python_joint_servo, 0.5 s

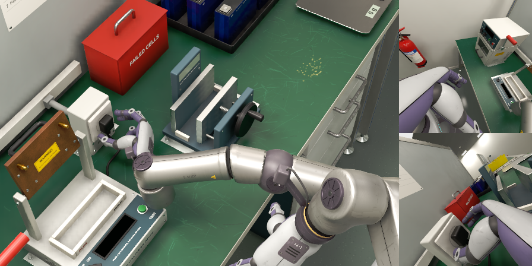R joints -14 78 33 74 -65 1, 828 -203 921, 96 -13 -25, -13 -99 4, 61, tips 16 12 136, 26 90 138, 6 90 137, -11 31 88. L joints -61 -3 103 -37 93 153, 336 124 1226, 42 -47 -78, -18 -88 44, 106, tips 17 12 136, 28 -115 137, 5 -116 138, -18 -116 134. Camera 200 662 2227, 25 -56 -79, -92 -39 -1
right.servo_j([-0.249, 1.354, 0.582, 1.294, -1.127, 0.023])
right.gripper.move(0.061)
right.move_thumb(0.016, 0.012, 0.136)
right.move_index(0.026, 0.090, 0.138)
right.move_middle(0.006, 0.090, 0.137)
right.move_ring(-0.011, 0.031, 0.088)
left.servo_j([-1.071, -0.061, 1.797, -0.647, 1.622, 2.674])
left.gripper.move(0.106)
left.move_thumb(0.017, 0.012, 0.136)
left.move_index(0.028, -0.115, 0.137)
left.move_middle(0.005, -0.116, 0.138)
left.move_ring(-0.018, -0.116, 0.134)

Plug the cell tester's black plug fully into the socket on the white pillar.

right.servo_j([-0.304, 1.166, 0.940, 1.257, -1.224, 0.183])
right.gripper.move(0.060)
right.move_thumb(0.016, 0.013, 0.136)
right.move_middle(0.005, 0.090, 0.137)
